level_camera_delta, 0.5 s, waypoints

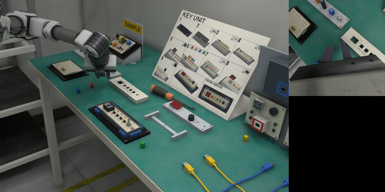R -149 545 1123, -1 78 62, 100 0 1, 28. Base. Camera 602, 1 49 87, 100 -2 0

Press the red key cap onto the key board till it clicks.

R454501502499461500500
